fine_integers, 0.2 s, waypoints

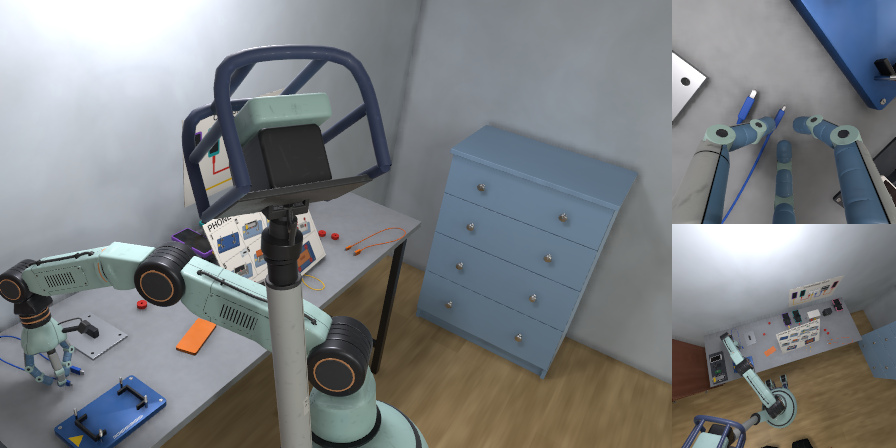R 542 258 29, -27 0 -96, -25 96 7, 24, tips 0 -20 147, 17 10 147, -17 10 147. Base. Camera -415 746 1072, 43 -74 -51, -83 -55 11
54191,25788,2888,3817,-28456,-456,2358,0,-1972,14662,1701,1012,14659,-1709,1012,14657,0,0,0

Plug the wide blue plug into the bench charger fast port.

54286,25761,1588,3695,-28473,-470,2401,0,-1982,14662,1726,1036,14671,-1739,1026,14669,0,2,0
